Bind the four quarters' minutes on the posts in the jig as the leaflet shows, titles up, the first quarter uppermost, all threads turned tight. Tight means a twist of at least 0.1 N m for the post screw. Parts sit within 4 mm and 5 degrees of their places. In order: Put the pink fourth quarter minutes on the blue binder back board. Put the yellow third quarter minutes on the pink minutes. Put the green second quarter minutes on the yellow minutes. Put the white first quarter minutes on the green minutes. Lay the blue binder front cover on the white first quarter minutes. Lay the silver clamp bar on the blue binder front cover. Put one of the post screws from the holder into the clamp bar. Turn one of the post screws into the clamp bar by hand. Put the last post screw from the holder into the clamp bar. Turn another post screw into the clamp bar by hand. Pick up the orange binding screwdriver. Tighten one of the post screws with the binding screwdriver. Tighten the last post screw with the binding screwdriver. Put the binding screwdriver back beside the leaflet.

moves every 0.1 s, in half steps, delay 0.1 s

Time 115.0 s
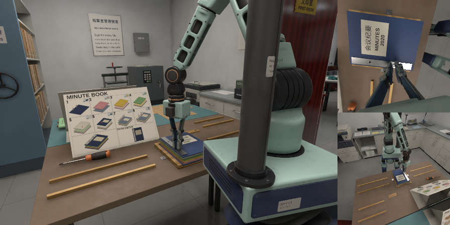C516 R505585433500600500569500428009e549443409

R500500500500608500500
R500500500500610498500
R500500500500608498500
R500500502500610500500
R500500502502610500500
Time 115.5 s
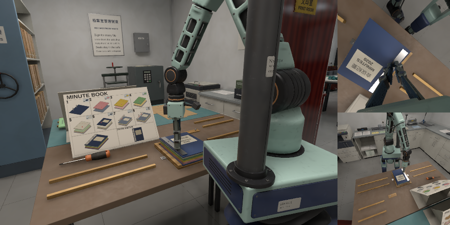C516 R505585433500600500473500404009e543442404

R500500502502606500500
R500500502500608500500
R500500502500608500500
R500500502501608498500
R500500502501608498500
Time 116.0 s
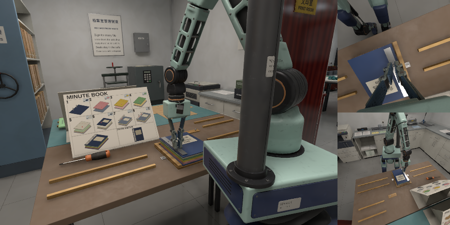C516 R505585433500600500404500472009e538441399

R501500504502610500500
R503500503502608500500
R503500503502606500500
R503500503502608500500
R503500503501610498500
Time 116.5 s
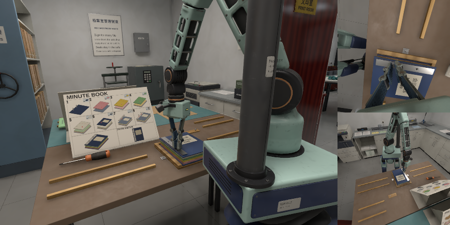C516 R505585433500600500426500567009e532442394

R502500501501610498500
R502500501501610498500
R502500501500600500510
R504500501500560500500
R502500501501522498500
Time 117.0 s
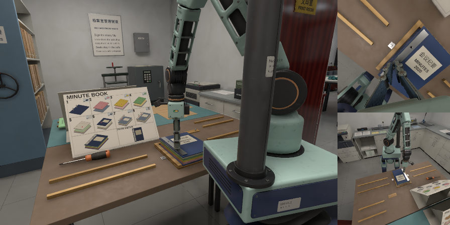C516 R505585433499600500514500599013e526443388

hold
R500500498500492500500
R502500500500452500500
R500500500500412500500
R500500500500394500500
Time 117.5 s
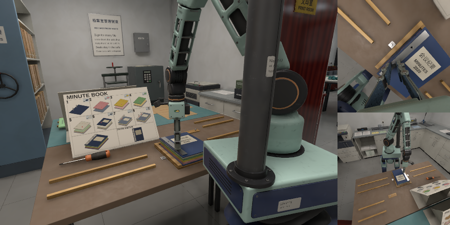C516 R505585433500600500495500600019e526443388

R500500500498390500500
R500500500498392500500
R500500500500394500500
R500500500500392500500
R500500500500392500500
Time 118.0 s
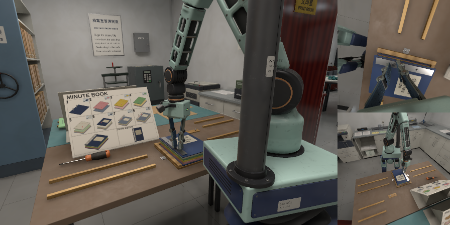C516 R505585433500600500411500546019e532442394

R500500500498394500500
R500500500498392500500
R500500500500392500500
R500500500500392500500
R500500500498392500500
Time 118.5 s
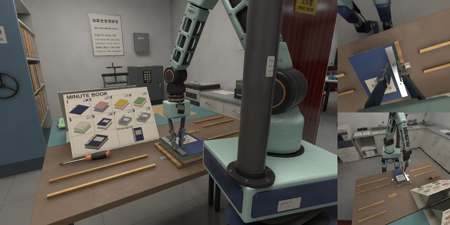C516 R505585433500600500414501448019e538441399

R500500500498392500500
R500500500500390500500
R500500500500390500500
R500500500498392500500
R500500500498394500500
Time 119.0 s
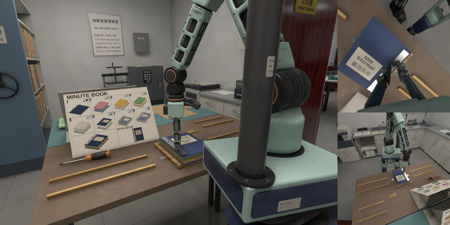C516 R505585433500600500501500400019e543442404

R500500500500394500500e516502515
R500500500500392500500
R500500500500390500500
R500500502498394500500
R500500500498394500500
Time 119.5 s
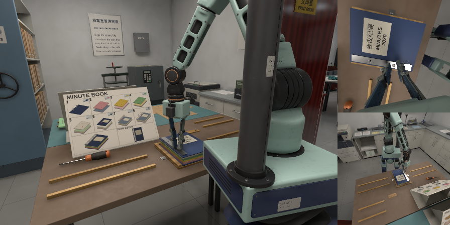C516 R505585433501600500590499457019e550444411

R500500500500390502500
R500500500500390502500
R500500500500400500500
R500500500500438500500
R500500500500480500500
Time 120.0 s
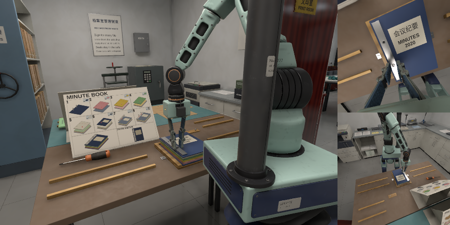C516 R505585433500600500591500541019e556446416

hold
R500500500500502500481
hold
hold
hold
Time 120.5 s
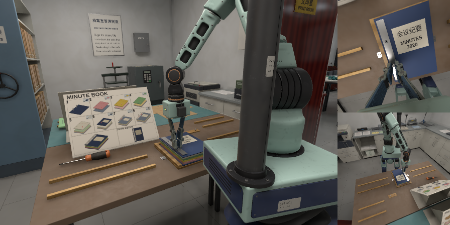C516 R505585433500600500590500544010e556446417

hold
hold
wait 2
R502500500500546500500
R502500500500590500500
R502500500500608498500
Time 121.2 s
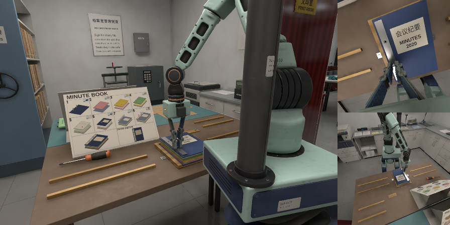C516 R505585433500600500597500523009e554445414

R502500500500610498500
R502500500500610500500
R500500500500608500500
R500500500500608498500
R500500500500610498500
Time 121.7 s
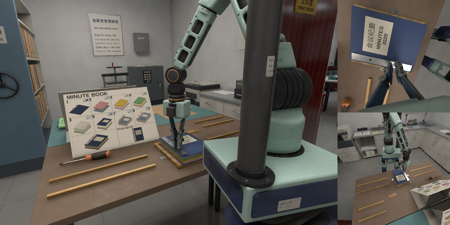C516 R505585433500600500570500428009e548443408

R500500500501608498500
R500500500502608500500
R500500500500610500500
R500500502500608500500
R500500502500608498500
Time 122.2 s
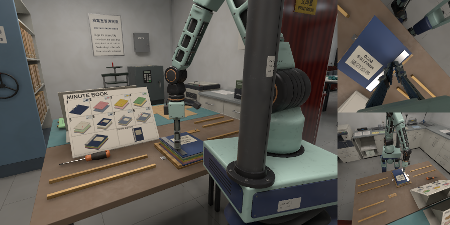C516 R505585433500600500484500401009e543442404

R500500502501610498500
R500500502502608500500
R500500502502608500500
R500500502502608500500
R500500502502608500500
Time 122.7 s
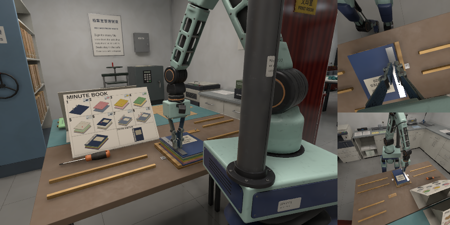C516 R505585433500600500407500463009e537441399

R501500504502608500500
R501500504500608500500
R503500503500606500500
R502500501501610498500
R502500501501610498500
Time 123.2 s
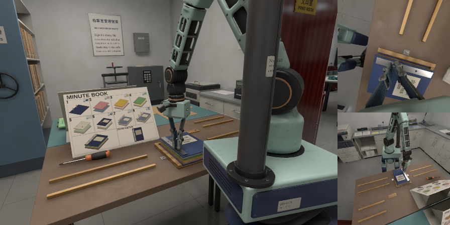C516 R505585433499600499420500560009e532442394

R502500501501608498500
R502500501501608498500
R502500501501600498510
R502500501500562500500
R502500501500524500500
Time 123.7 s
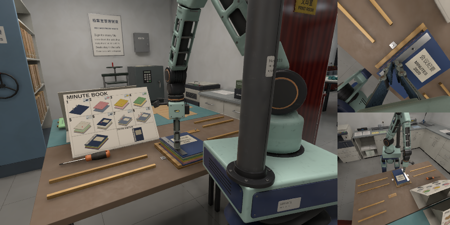C516 R505585433500600500508500600010e526443388

hold
R500502498500492500500
R500500498500452500500
R500500500500412500500
R500500502500396500500
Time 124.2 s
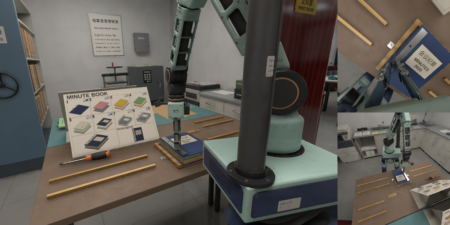C516 R505585433500600500503500600019e527443389

R500500500500390500500
R500500500500392500500
R500500500500394500500
R500500500498392500500
R500500500498390500500
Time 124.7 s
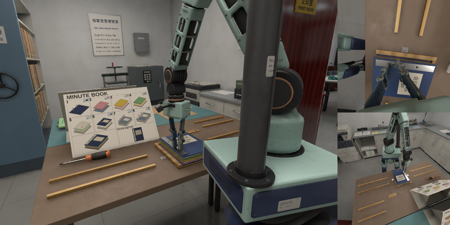C516 R505585433500600501417500556019e532442394

R500500500500390500500
R500500500500392500500
R500500500498392500500
R500500500498392500500
R500500500500394500500
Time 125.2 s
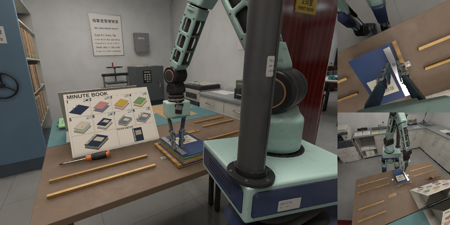C516 R505585433500600500415500448019e539441400

R500500500500392500500
R500500500498392500500e516502515
R500500500498392500500
R500500500500392500500
R500500500500392500500
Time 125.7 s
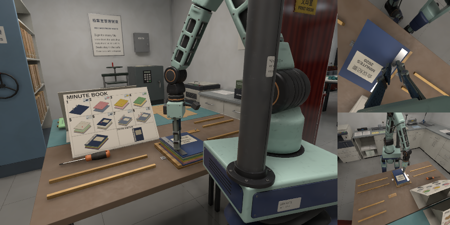C516 R505585433500600500490500401019e543442404

R500500500500392500500
R500500500500392500500
R502500500498394500500
R500500500498390500500
R500500502500390500500
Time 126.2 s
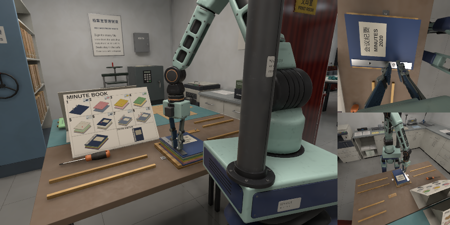C516 R505585433501600500579500439019e549443409

R500500500500394500500
R500500500498394500500
R500500500499398502500
R500500500500436502500
hold
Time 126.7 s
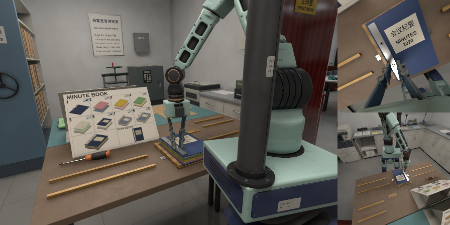C516 R505585433500600500593500536019e556446416

hold
R500500500500500500481
hold
hold
hold
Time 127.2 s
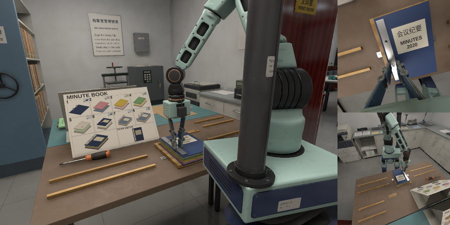C516 R505585433500600500589500545013e556446417

hold
hold
hold
hold
R502500501500546500500
R502500501500592500500
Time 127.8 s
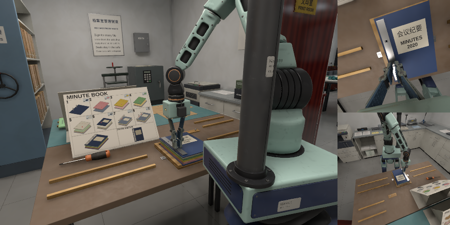C516 R505585433500600500591500541009e556445416

R502500500500608498500
R500500500500610498500
R500500500500612498500
R500500500500608498500
R500500500501608498500
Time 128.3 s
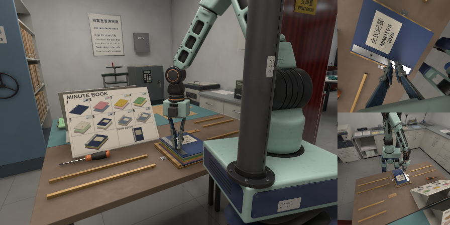C516 R505585433500600500588500452009e550443411

R500500500502610500500
R500500500500608500500
R500500502500610500500
R500500502500608498500
R500500502500608498500
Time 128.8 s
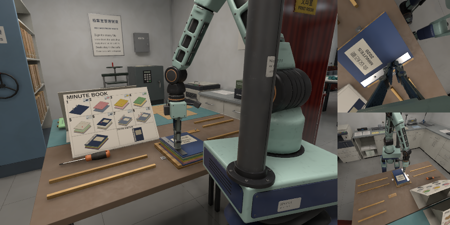C516 R505585433500600500494500400009e543442404

R500500502502608500500
R500500502502606500500
R500500502502610500500
R500500502501608498500
R500500502501610498500
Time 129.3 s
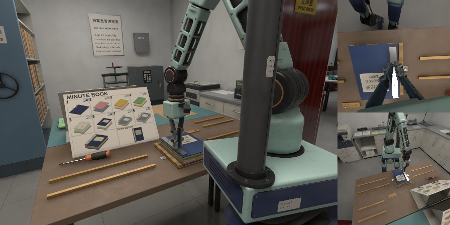C516 R505585433500600500417500444009e539441400

R500500502502606500500
R502500501502608500500
R502500501500608500500
R502500501500608500500
R502500501501610498500
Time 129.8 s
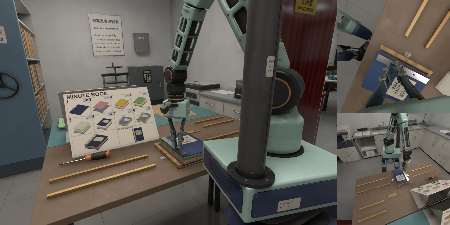C516 R505585433500600500409500542009e533442395

R502500501501610498500
R502500501501608498500
R502500501502608500500
R502500501502600500510
R502500501500562498500
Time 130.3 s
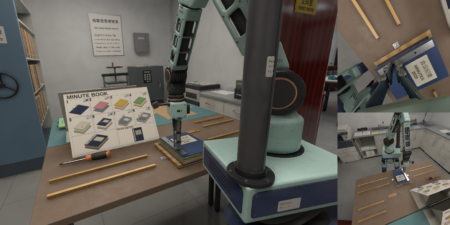C516 R505585433500600500490500599009e527443389

R502500501500522498500
hold
R500500498502492500500
R500500498500454500500
R500500500500414500500
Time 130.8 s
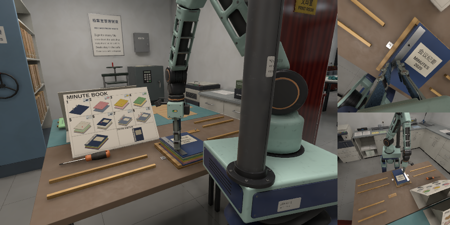C516 R505585433500600500516500599019e526443388

R500500502500394500500
R500500500498390500500
R500500500498392500500
R500500500500394500500
R500500498500394500500
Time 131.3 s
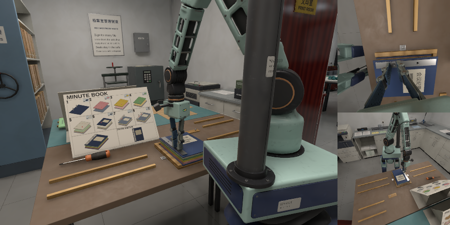C516 R505585433500600500430500571019e531442393

R500500500498392500500
R500500502498392500500
R500500500498392500500
R500500498500392500500
R500500500500394502500
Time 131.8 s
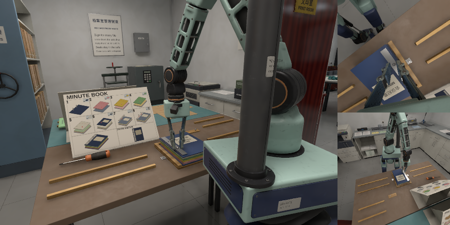C516 R505585433501600500403500476019e537442398

R500500500498392500500
R500500500498392500500
R500500500500390500500
R500500500500392500500
R500500500500392500500
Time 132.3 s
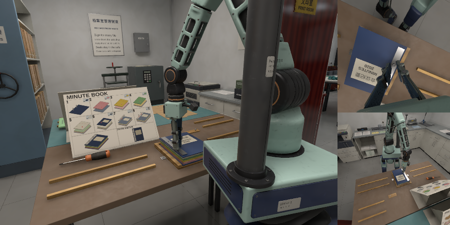C516 R505585433500600500479500402019e543442404

R500500502498392500500
R502500500498392500500e516504517
R500500500500392500500
R498500499500392500500
R500500500500390500500
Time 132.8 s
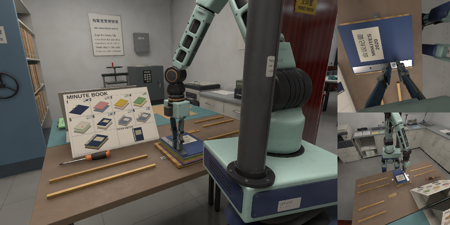C516 R505585433500600500566500425019e547443408

R500500502500390502500
R500500500498392500500
R500500500498392500500
R500500500500398500500
R502500500500438500500
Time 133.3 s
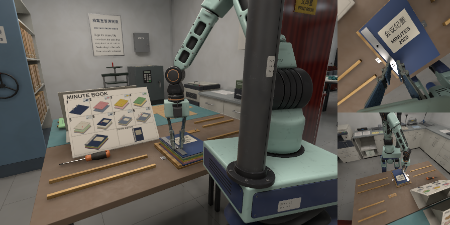C516 R505585433500600500598500518019e554445415

R500500500500478500500
hold
R500500500500500500481
hold
hold
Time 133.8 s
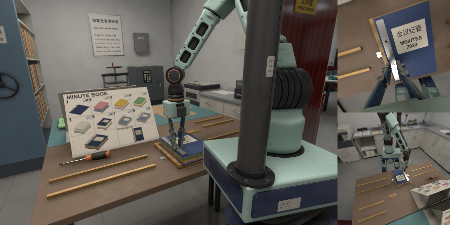C516 R505585433500600500589500545019e556446417

hold
hold
hold
hold
hold
R502500500500546500500
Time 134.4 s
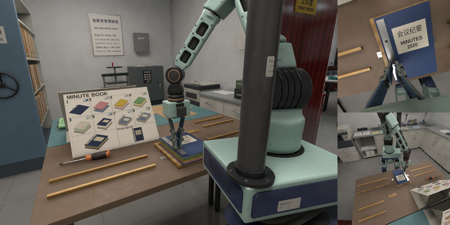C516 R505585433500600500589500545009e556446417

R502500500500592500500
R502502500500608500500
R502500500500608498500
R500500500501608498500
R500500500501610498500
